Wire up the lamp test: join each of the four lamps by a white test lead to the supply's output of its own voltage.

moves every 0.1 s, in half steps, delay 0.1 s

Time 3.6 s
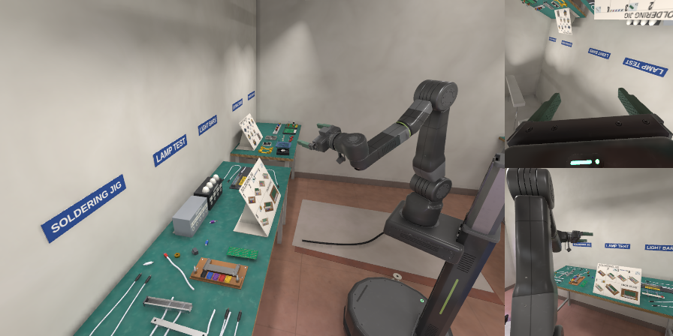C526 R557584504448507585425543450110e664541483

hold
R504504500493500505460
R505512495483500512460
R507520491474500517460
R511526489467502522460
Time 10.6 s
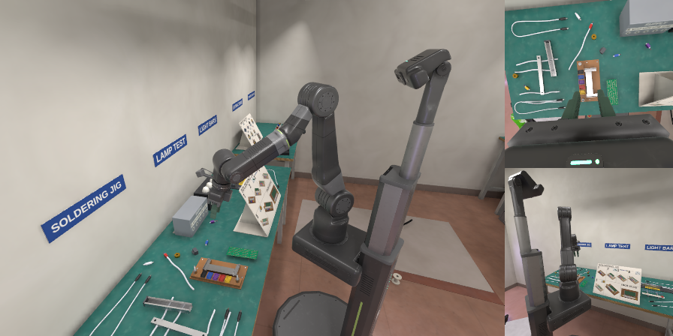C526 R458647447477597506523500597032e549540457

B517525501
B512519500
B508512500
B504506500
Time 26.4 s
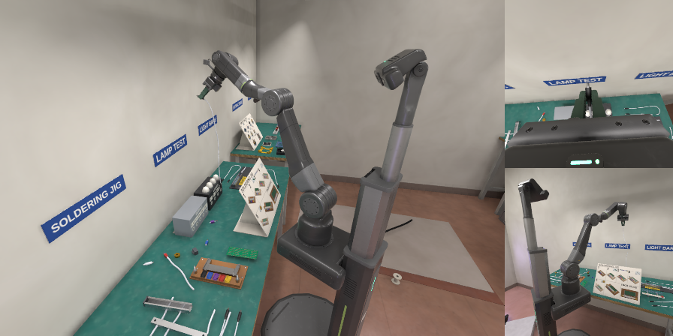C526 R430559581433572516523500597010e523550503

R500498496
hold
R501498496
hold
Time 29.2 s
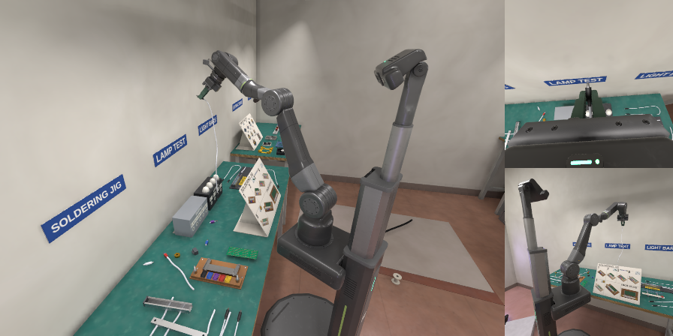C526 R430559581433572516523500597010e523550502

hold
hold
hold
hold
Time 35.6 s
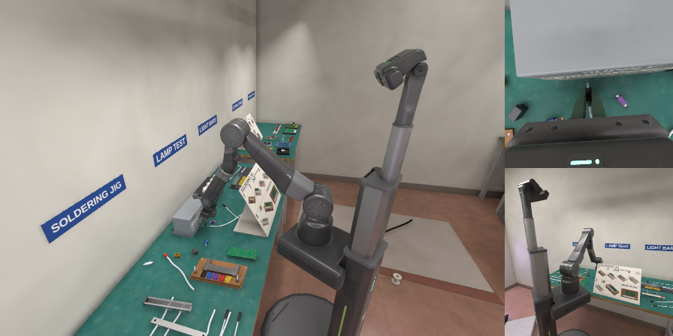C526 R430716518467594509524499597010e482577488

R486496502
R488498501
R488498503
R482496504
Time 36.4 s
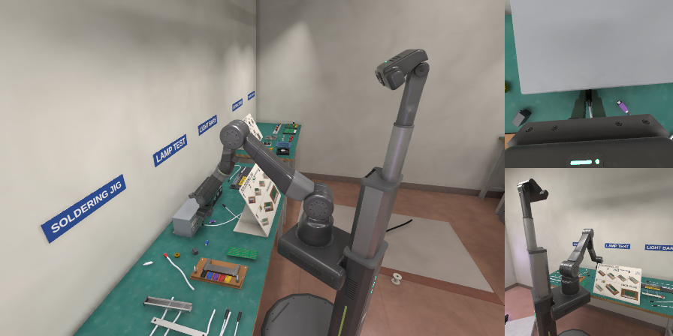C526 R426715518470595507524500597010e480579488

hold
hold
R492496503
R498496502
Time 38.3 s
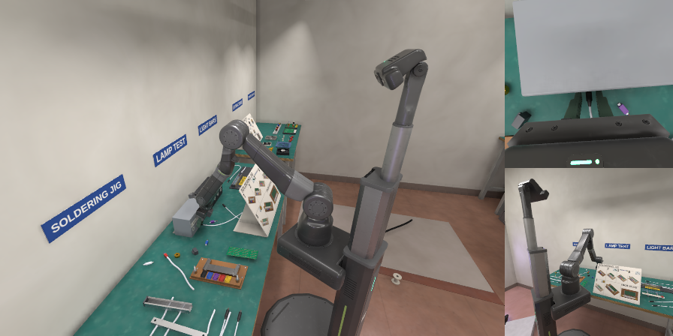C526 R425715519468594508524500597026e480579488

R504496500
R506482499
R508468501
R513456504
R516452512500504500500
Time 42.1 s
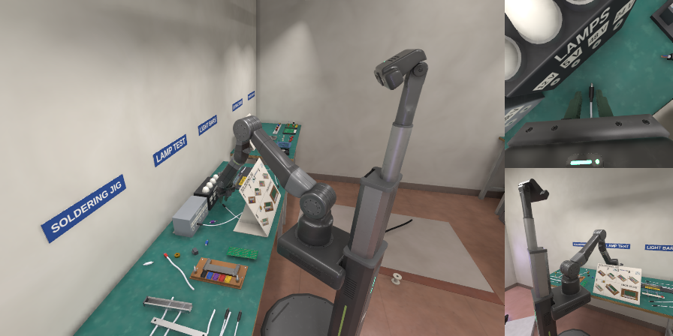C526 R451716574479594527579500561026e492583518

R504528501500510500500
R502520500
R502514500
R502508500
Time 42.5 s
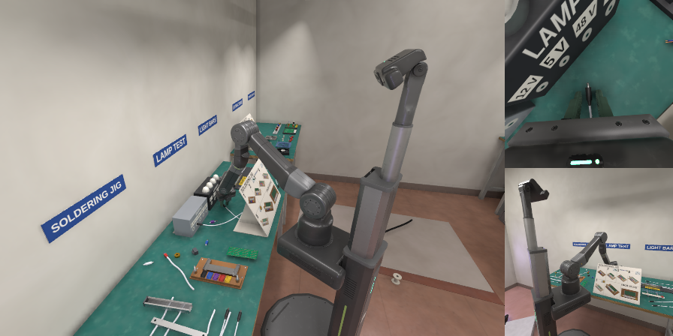C526 R452723574482594529585500553026e489588521

hold
hold
R502500500500500502503
R502500500500500502474
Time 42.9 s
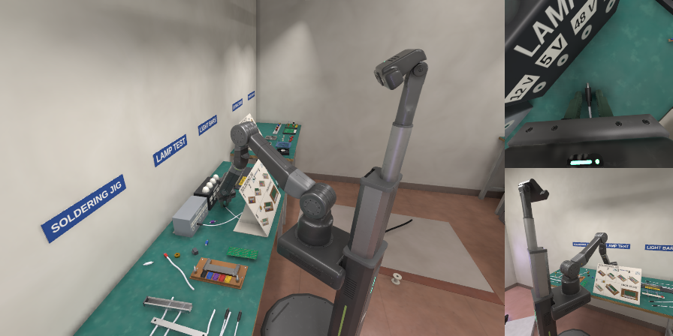C526 R452724575482594529585500553026e489589521

hold
hold
hold
hold
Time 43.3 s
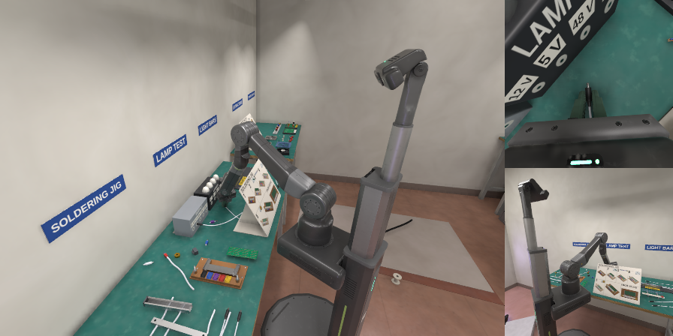C526 R453724575481594529585501553011e489589521

hold
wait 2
R500486496
R498472496500496500500
R495464495500488498500
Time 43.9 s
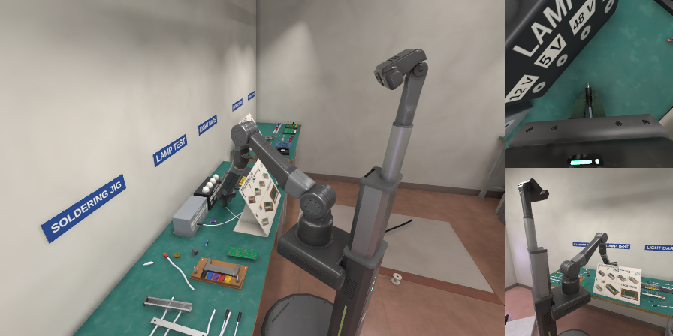C526 R452723575481594529585501553011e490588521

R493468493500476498500
R485476490498464498500
R480486484498454498500
R476492483500446498500
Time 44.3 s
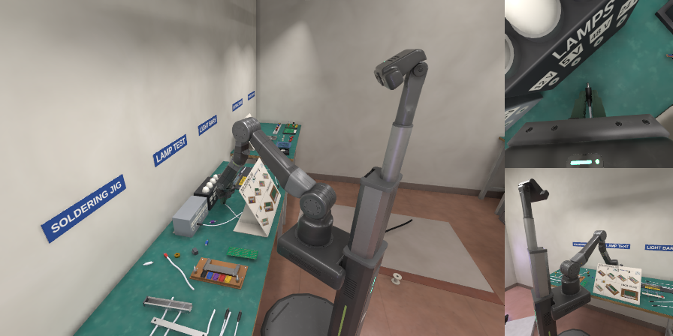C526 R450717573477594525574500567011e492583519

R475494481500442500500
R478494483500446502500
R480494486500452504500
R487496490502464504500
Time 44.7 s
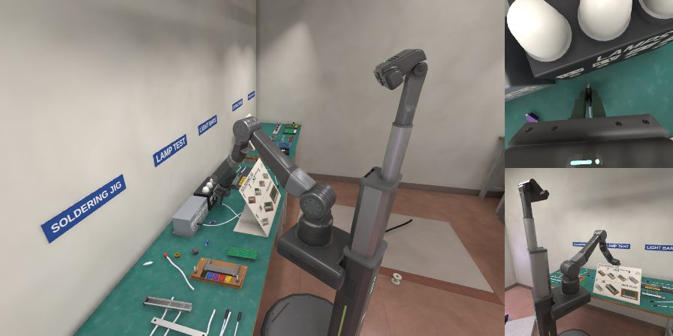C526 R445716570470594514543500590011e492583519

R493496493502478502500
R497498494500488500500
R498498498500492500500
hold
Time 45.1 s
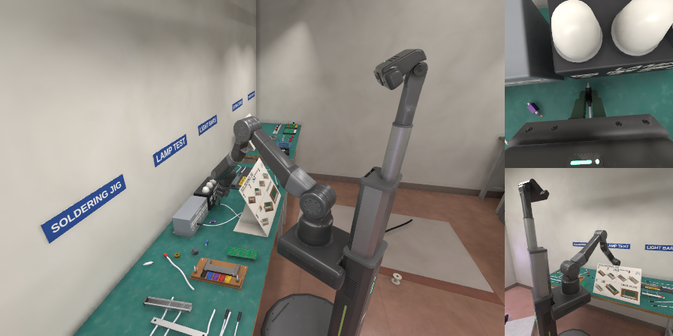C526 R442715568466594509525500597011e493583520

hold
hold
R496498499
R488498501
R484500502
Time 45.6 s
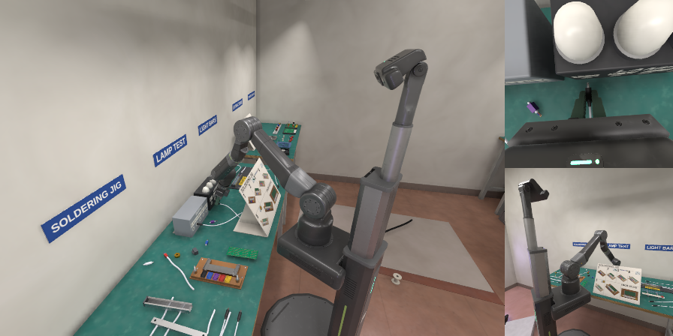C526 R442715568466594508523500597011e493583520

R486500502
R486498502
R482496504
R480496504
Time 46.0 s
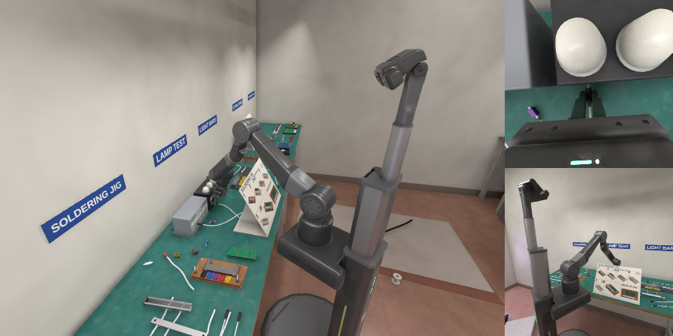C526 R439715569467594508523500597011e491585520

R480496504
R478496505
R480498504
hold
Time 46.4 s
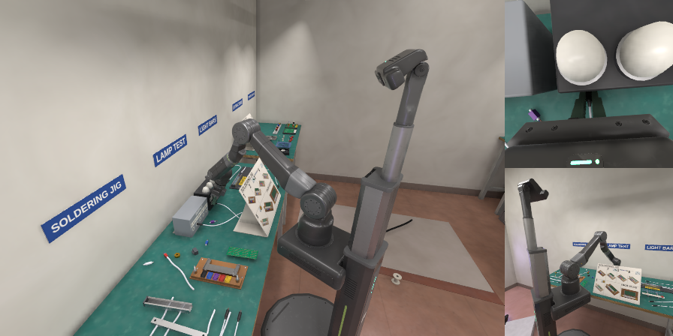C526 R437715569468594507524501597011e491586520

hold
R492496503
R498496500
R502496500
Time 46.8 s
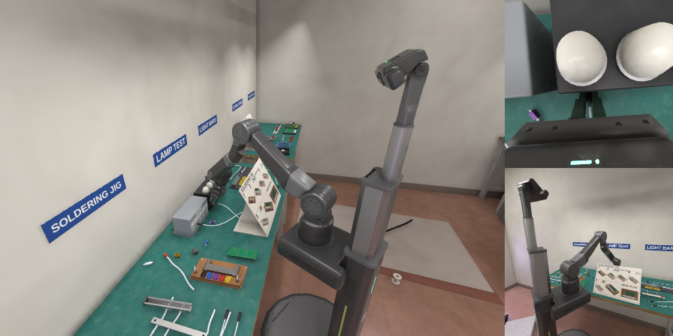C526 R437715569468594507523500597011e491586520

R504496498
R504496498
R506496497500500502500
hold
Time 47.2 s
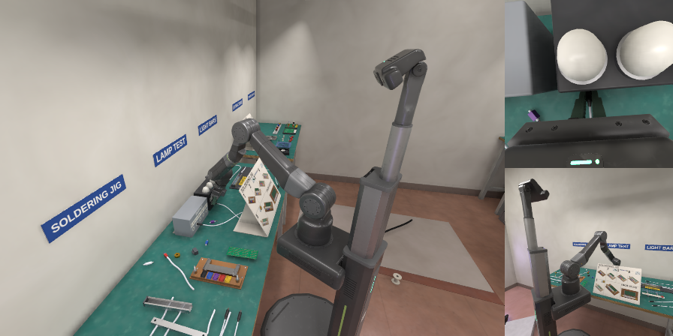C526 R437715569466594508524500597011e491585520

hold
R504496498
hold
R504498498
R504498498500500500515
hold
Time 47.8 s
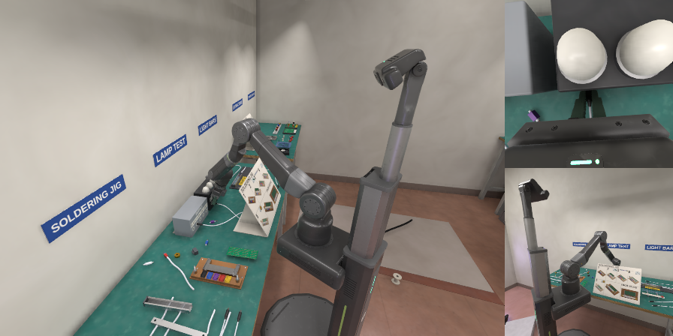C526 R437715569466593508524500597011e491585520

hold
hold
hold
hold
R500496500
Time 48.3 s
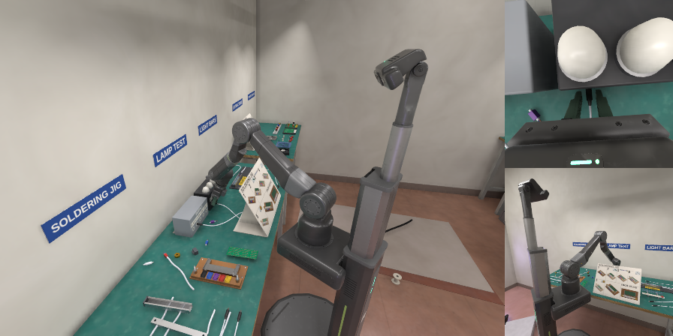C526 R438715569466594508524500597026e491585520

R504482500
R508464497500500500506
R511448491500502500500
R514440480500504500500
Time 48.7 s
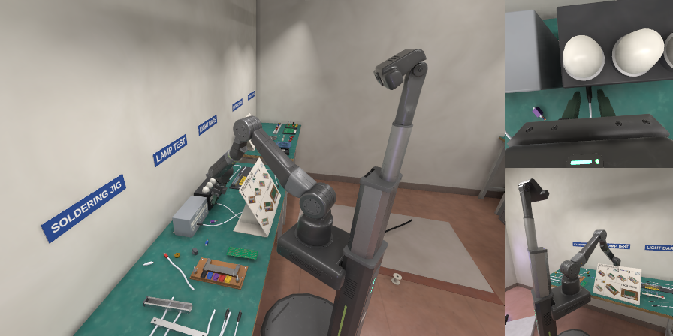C526 R439710568466594508524500597032e493582519

R515438458498510498500
R518438437496516497500
R518440419496520497500
R517444409498522496500
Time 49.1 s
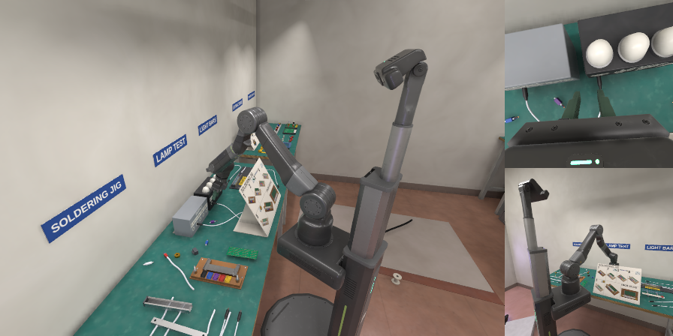C526 R442696556468594510534502594032e499567507

R510452404496526497500
R502462403496528497500
R493476400495528495500
R487486395495530495500
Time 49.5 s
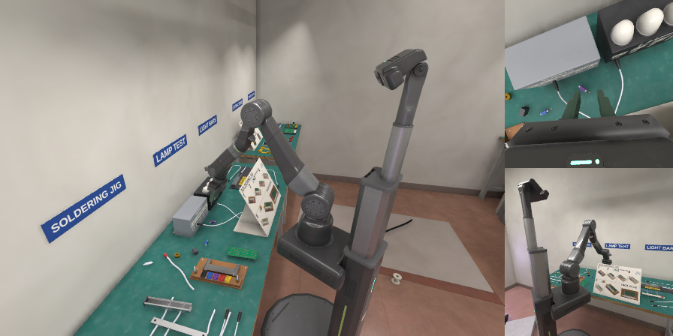C526 R443688538473595513550503587032e502560495

R482494391496532497500
R478496392498532498500
R478498392498532498500
R480500392498532496500
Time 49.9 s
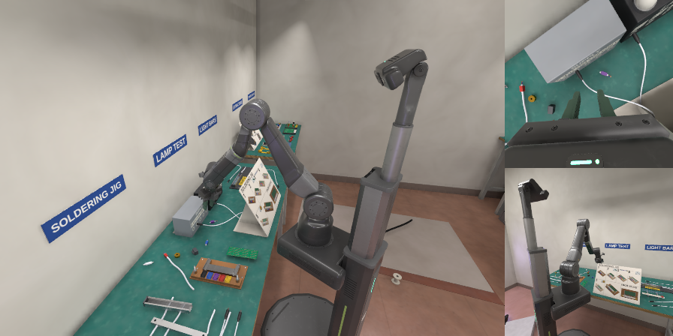C526 R439687515479596517568502573032e501557480

R485502393498532498500
R489504395498530498500
R497506398498530498500
R507506398498530498500
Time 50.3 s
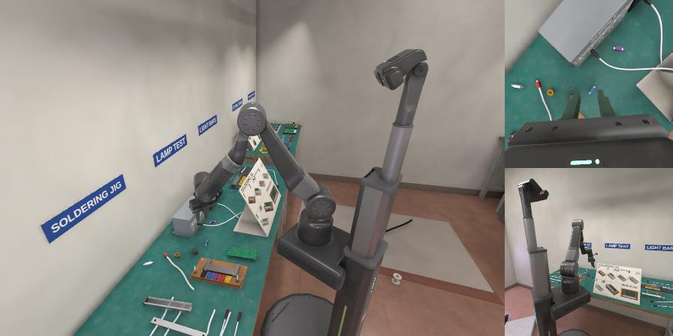C526 R435688492485597520583501556032e498558467

R518510401498528500500
R526514402500526500500
R536516405500524500500
R545520406500524498500
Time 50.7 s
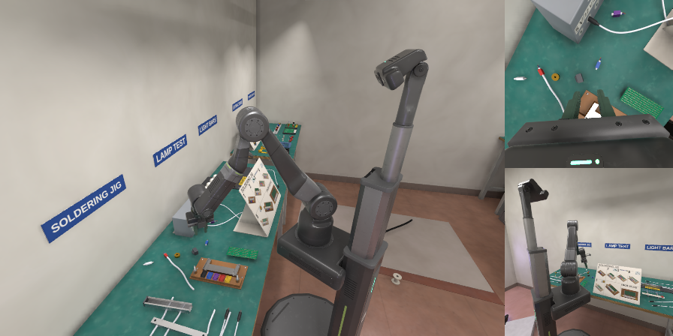C526 R439690470490597523593501537032e498559454

R553522409500522498500
R559524408500522500500
R561524410500522500500
R563526409502522500500
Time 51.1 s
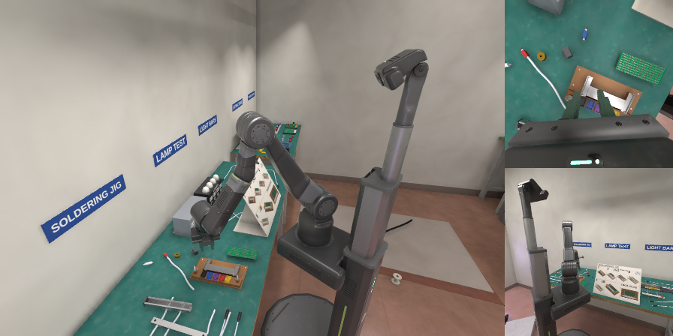C526 R450695450495597525598500521032e500560441

R561526410502522500500
R563524409502522500500
R561524412500520500500
R561526410500520500500
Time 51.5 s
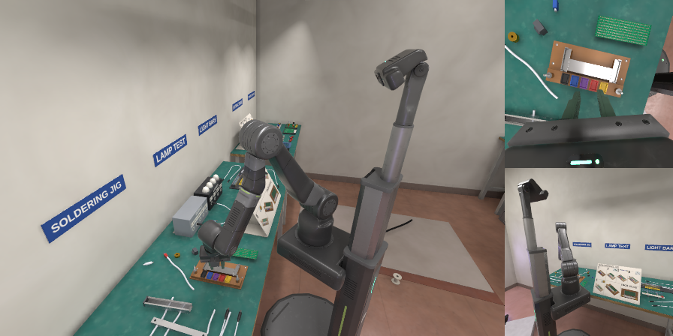C526 R463701430499596528600500505032e504562426

R561526410502522500500
R561524412502522500500
R558522416502520500500
R551522423502518500500
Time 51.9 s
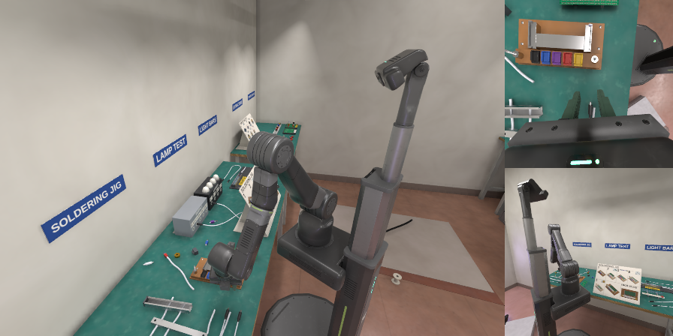C526 R476707411503596529599500490032e510567411

R541518438502514500500
R531512456500510498500
R521506473500508498500
R512504486
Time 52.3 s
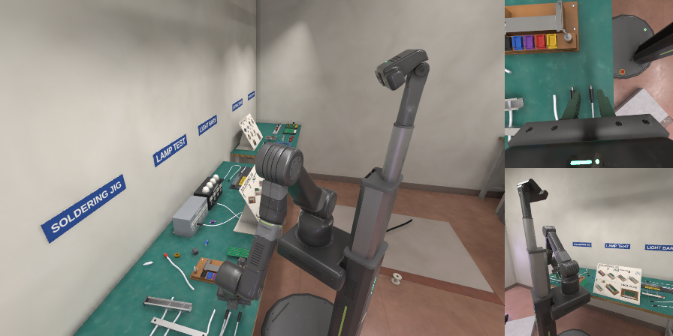C526 R485710398506595530598500480032e516571401

R507502493500502500500
R503502496
hold
hold
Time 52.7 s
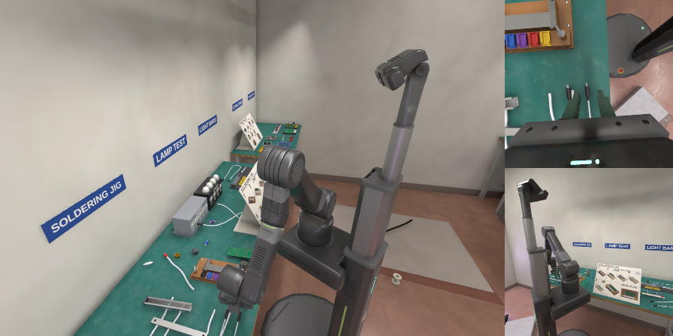C526 R486711397506595531598500479032e517572399

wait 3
R499498504
R499498506
hold
hold
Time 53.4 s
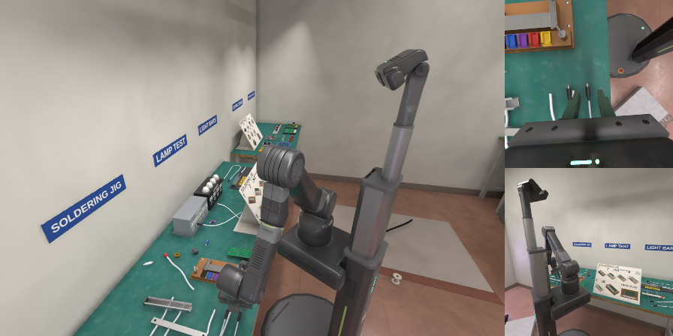C526 R486711397506595531598500479032e516572399

hold
R498514500
R498528500
R496540500498498500500
R496544500
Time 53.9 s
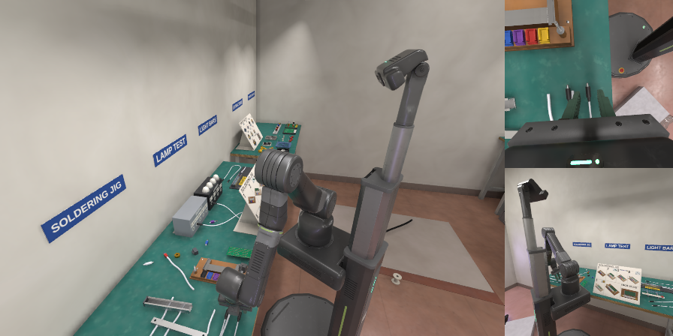C526 R485715397506595531598500479032e515574398

R498538500
R500530500
R500520502
R500514502
